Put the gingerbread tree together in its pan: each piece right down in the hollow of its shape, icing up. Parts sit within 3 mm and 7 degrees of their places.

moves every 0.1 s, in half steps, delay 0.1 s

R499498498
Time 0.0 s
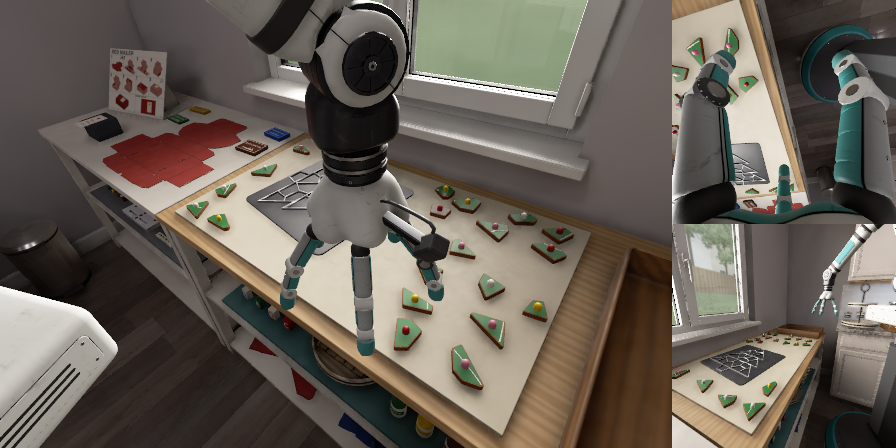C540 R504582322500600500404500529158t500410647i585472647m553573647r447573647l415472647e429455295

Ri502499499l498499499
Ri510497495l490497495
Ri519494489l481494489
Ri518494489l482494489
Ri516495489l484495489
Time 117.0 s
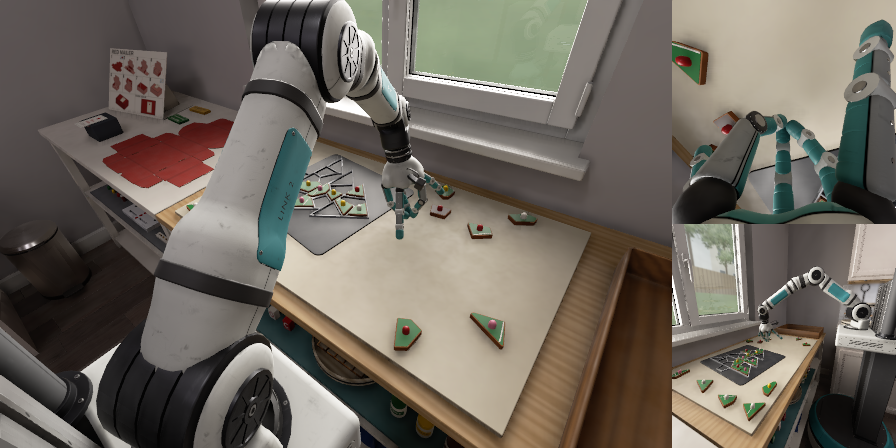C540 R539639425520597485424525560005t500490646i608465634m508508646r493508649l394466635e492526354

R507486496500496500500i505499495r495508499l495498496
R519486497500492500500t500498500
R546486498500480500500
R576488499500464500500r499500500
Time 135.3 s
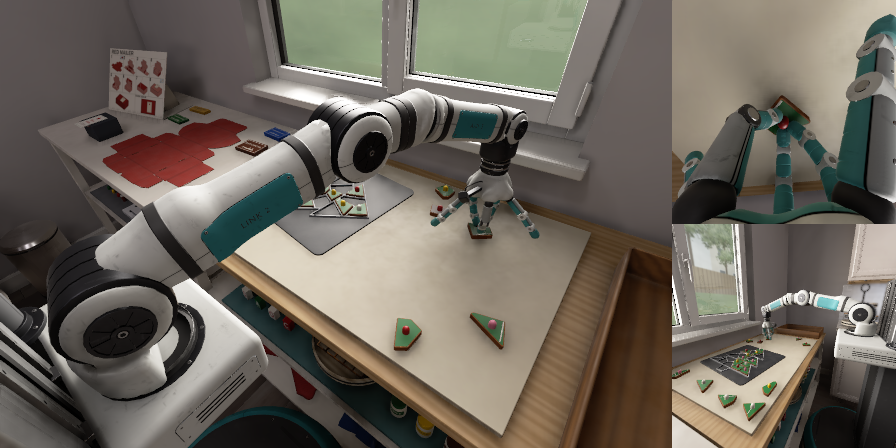C540 R582646417498600493529507595010t500484647i610464632m508510646r493509646l387464629e502558364

R492484502500504500500t500505498i498501502r502498499l505502505
R484474508500510500500m498497499l506502505
R464468526500524500500i498500501l504501503
R441466547500540500500
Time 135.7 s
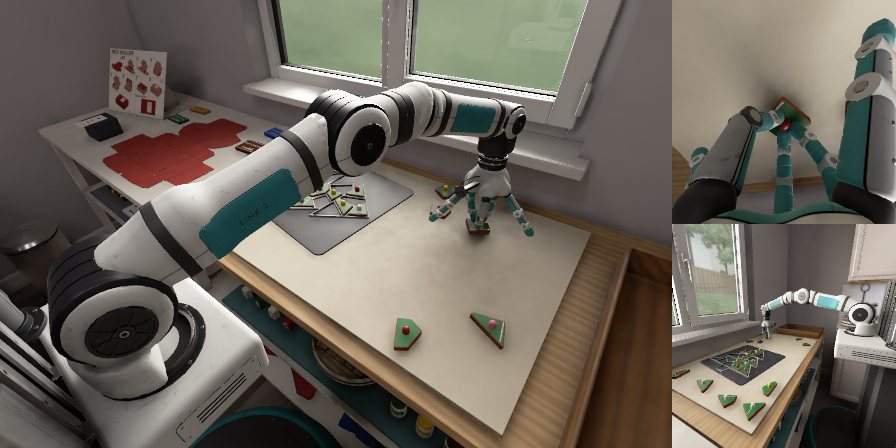C540 R578642420497600493538507592010t500486647i607465634m508511647r493510647l394466635e500553365

R419468565500554500500m498497498r502497498l503501502
R405472577501564502500i496501503l504501503
R399478579501568502500
R399482579500570500500
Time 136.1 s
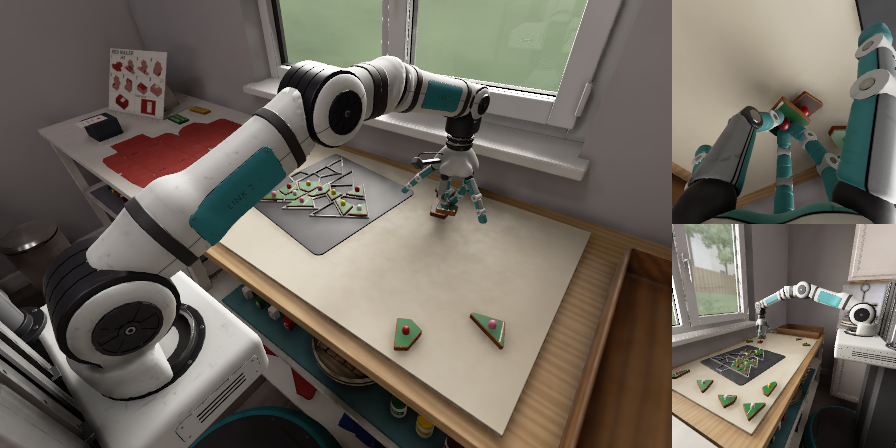C540 R561636434495600495571507570010t500486647i605465636m508511647r493510646l397467637e494546370

R397488580501572502500
R397490580501572502500
R399494579501570502500
R400496581500570500500
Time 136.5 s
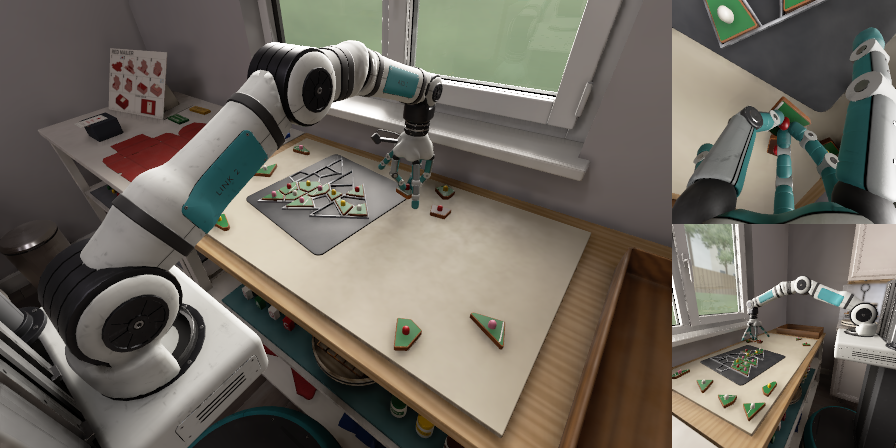C540 R536634454492600499598508518010t500486647i602466638m508511646r493510646l398467638e481541378

R399498579500572500500
R397498580501572502500
R399498579503570501500
R399498579502570499500
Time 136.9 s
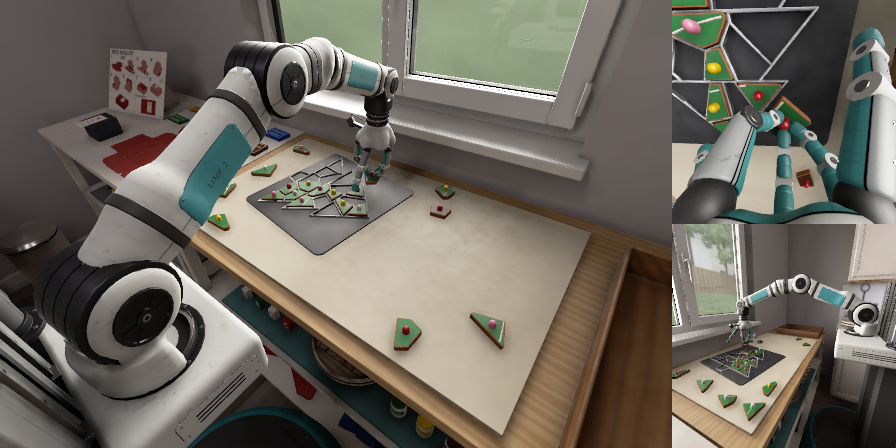C540 R514634473493600503593508465010t500486647i602466638m508511646r493510646l398467638e471542385

R401496578501570502500
R403498578501570502500
R413502570500564500500
R423506560502554499500
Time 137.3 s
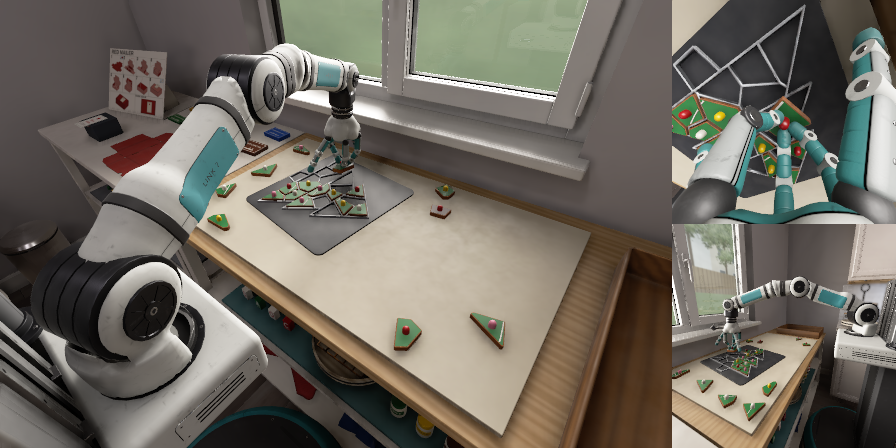C540 R493634490495600505564507424010t500486647i602466638m508511646r493510646l398467638e461549393

R442514544503540501500
R458518528501528502500
R479514516501518502500
R492510506
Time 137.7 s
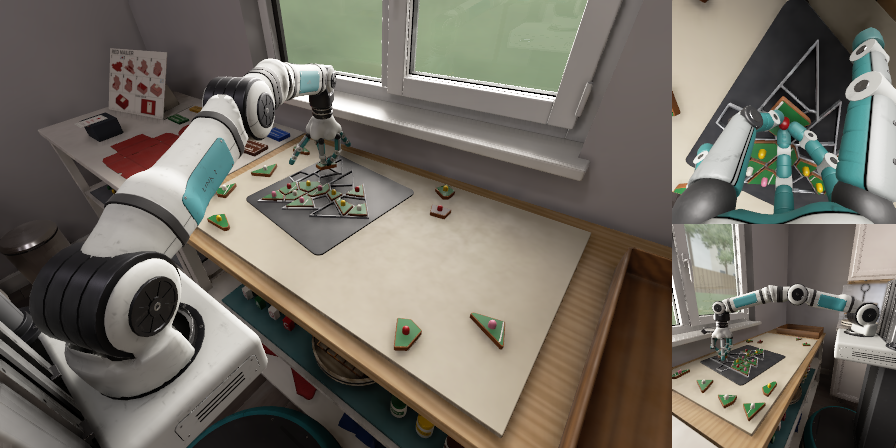C540 R483638498496600507545508411010t500486647i602466638m508511646r493510646l398467638e457556397

R497504499502502499500
hold
hold
hold
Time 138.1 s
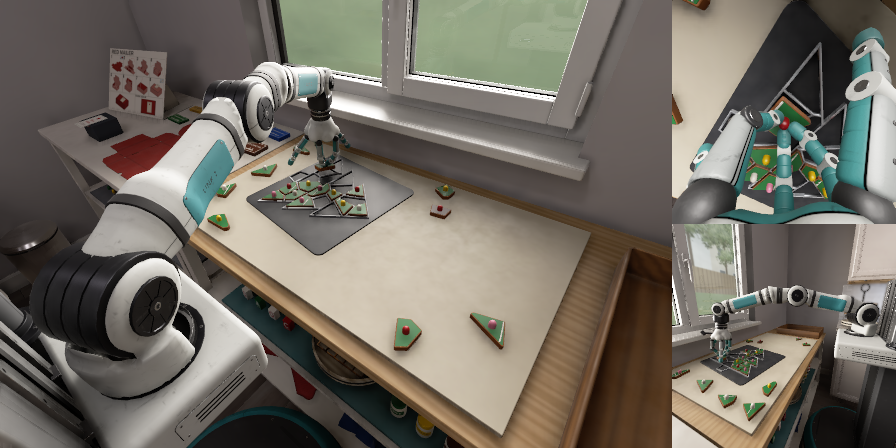C540 R483639499497600507544508410010t500486647i602466638m508511646r493510646l398467638e456557397

hold
hold
R500496496
R502496495
R502496495
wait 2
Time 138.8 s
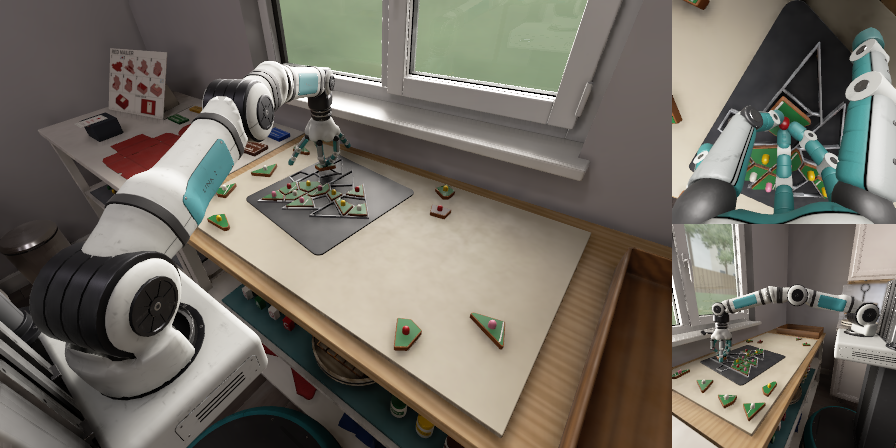C540 R483639498497600507544508410010t500486647i602466638m508511646r493510646l398467638e456557397

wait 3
R498504496503498501500
R498510496504498500500
R500512496
R500512496
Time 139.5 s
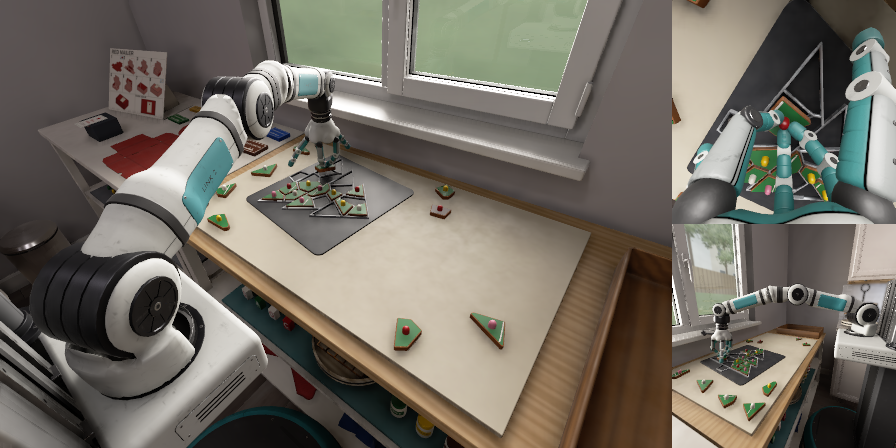C540 R483641498497600509544510411010t500486647i602466638m508511646r493510646l398467638e456555397

R501510497
R499508498
R498506496t500503498i499501500r503498498
R500504496
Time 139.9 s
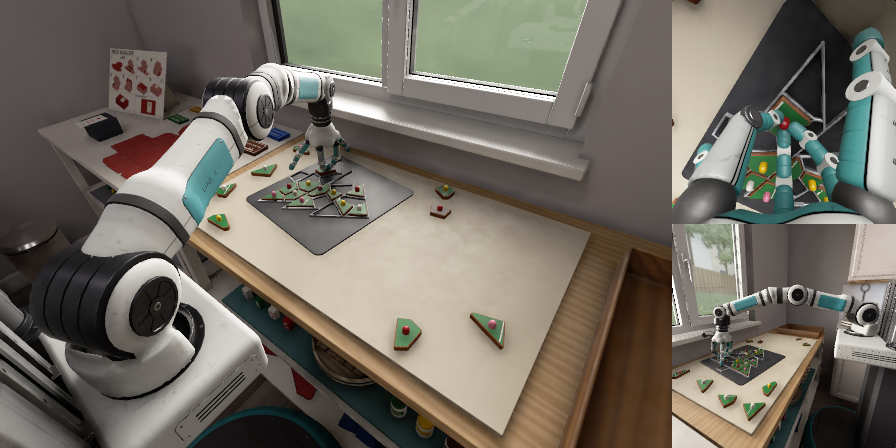C540 R483643498497600509544510411010t500486647i602466638m508511646r493510646l398467638e456557397

R501502497
R501502497
hold
hold
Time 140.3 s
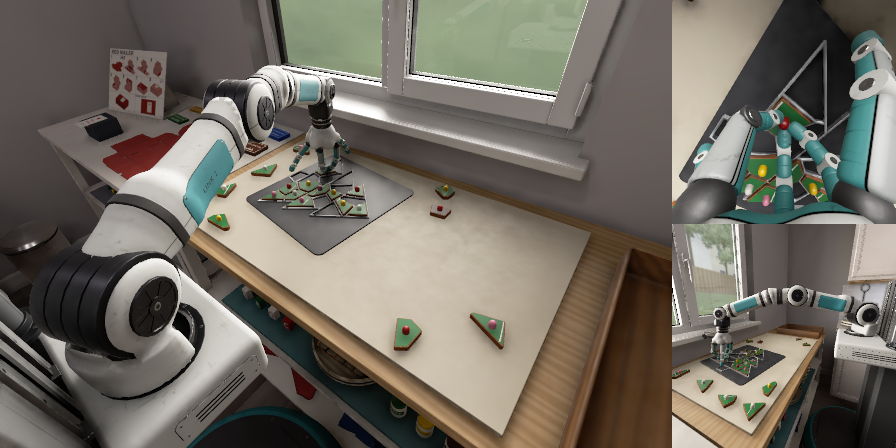C540 R483645498497600509544510411010t500486647i601467638m508510646r493510646l398467638e456557397

hold
Rt500502499m499499499r501499499
Rt500499500m499500500r500499500
Rm500501500r500501500
Rt500499500m501501500r499501500
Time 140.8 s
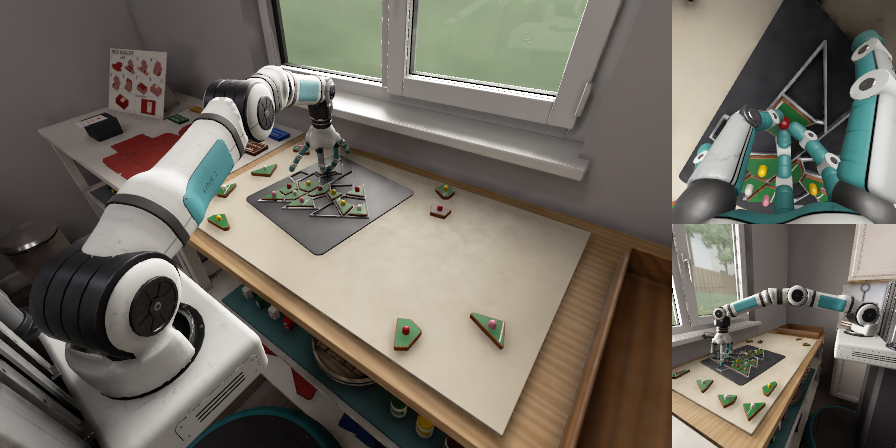C540 R483644498497600509544510411012t500484647i601467638m508511646r493510646l398467638e456557397

Rt500499500m501501500r499502500
R500496496t500499500m501502500
R500492496t500495500i501500500m504505500r497505500l499500499
R499490498i506498496m504505500r497505500l494498496
R499486498i508497495r497504500l492497493
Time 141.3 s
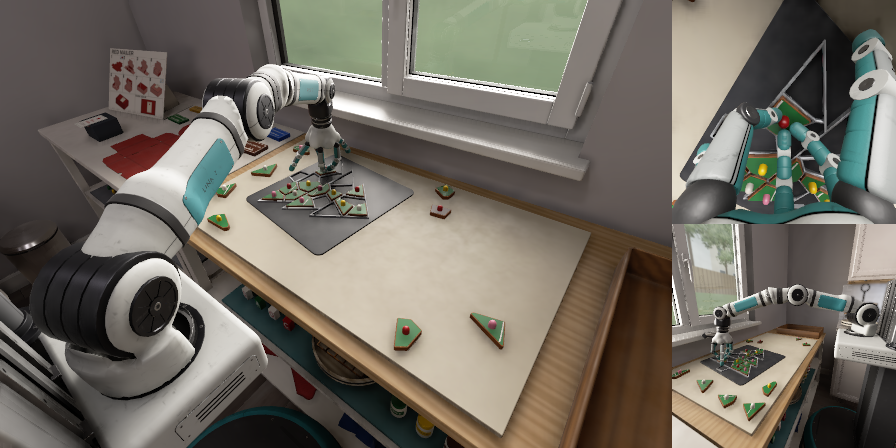C540 R483644498497600509544510411018t500481647i602467637m510514646r491513646l398467638e456557397

R500480496t500499500i508497494l492497493
R502474490502496499500i506498495l494498495
R505474479500492500500
R514474452500480500500l498500498
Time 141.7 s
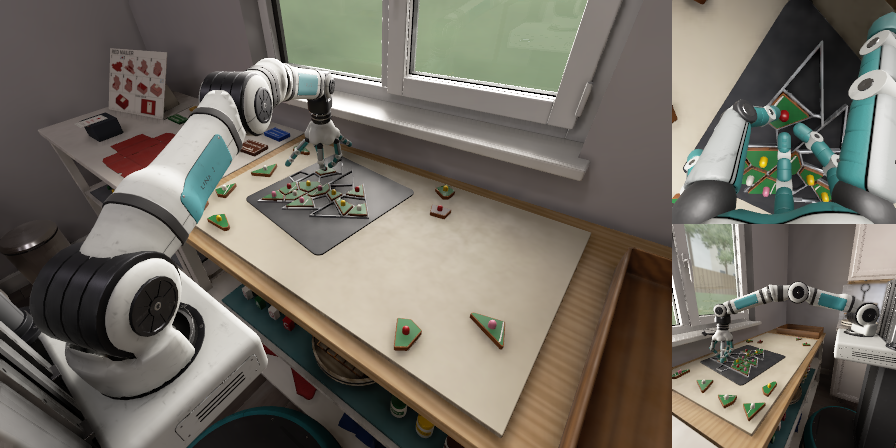C540 R483639496497600509547510412024t500479647i611464631m512516646r489516646l388463630e456552396

R522478425500468500500i502499498
R529480399500458500500l499500499
R532486384498450501500l498499498
R535490376498446501500i501500499l498499498
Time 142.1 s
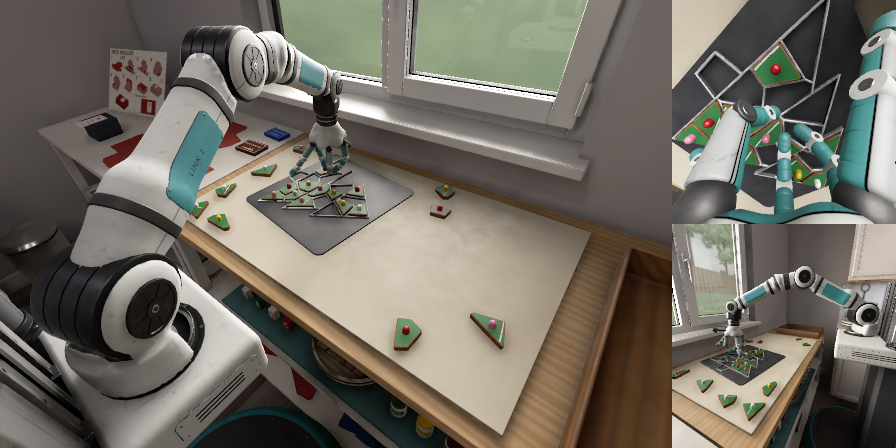C540 R489636477494599508571510431025t500479647i613463629m512516646r489516646l390464632e459531385

R535494372497444499500l496499497
R534496370497442499500
R535498372497442499500l498499498
R537500371497442499500
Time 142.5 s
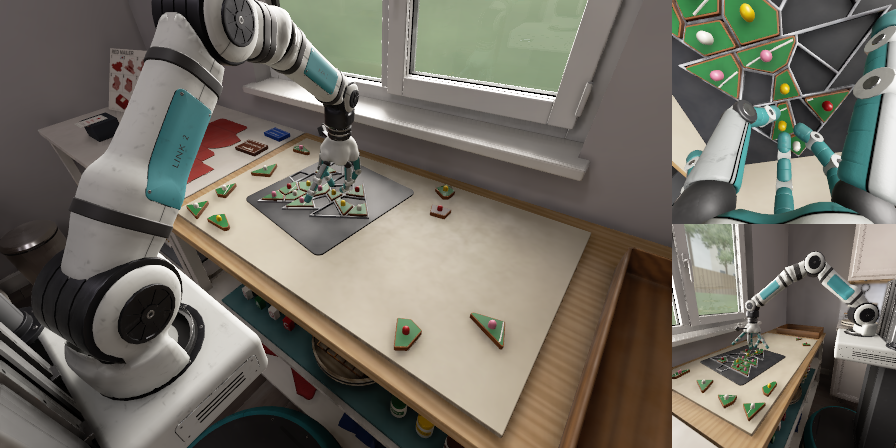C540 R497635449492600504594509467025t500479647i613463629m512516646r489516646l387463629e461516371

R537500371497442499500
R537498371498442501500
R537498371498442501500
R535500372497442499500
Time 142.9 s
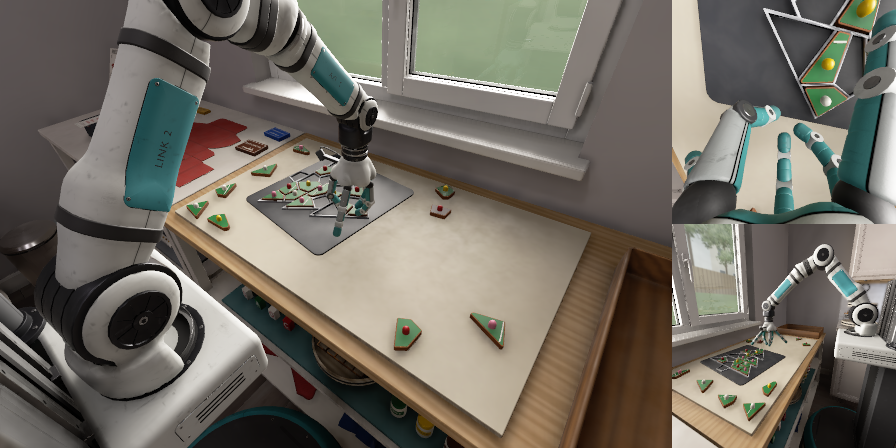C540 R504635420491600500599509510025t500479647i613463629m512516646r489516646l387463629e463507357

R536500373497442499500
R537498372497442499500
R537498371499442498500
R537498371499444498500
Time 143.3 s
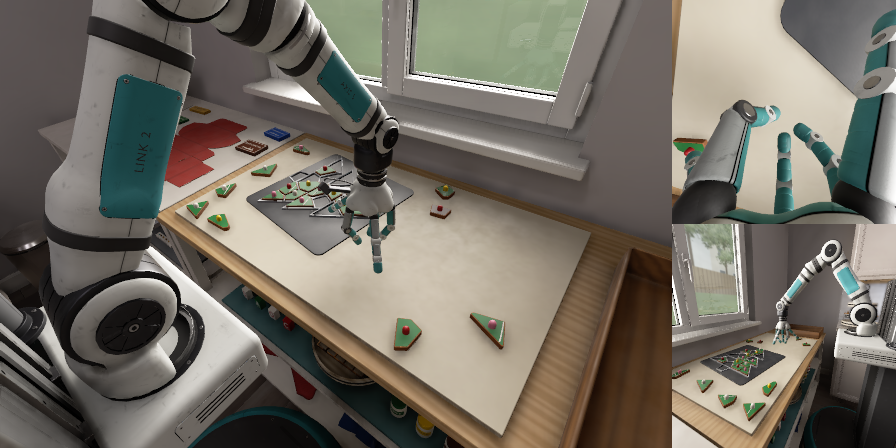C540 R512635393493600497585508552025t500479647i613463629m512516646r489516646l387463629e464501345

R537498371497444499500
R536500373497442499500
R535502376499444498500
R534504388499450498500
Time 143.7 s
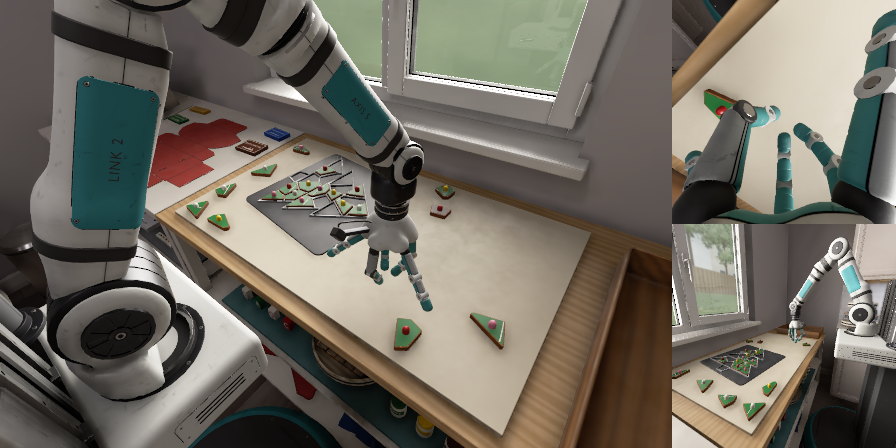C540 R519635368495600494560508579025t500479647i613463629m512516646r489516646l387463629e464498336

R530506401498456501500
R523508423497464499500
R516510444499474498500
R511508469499486498500
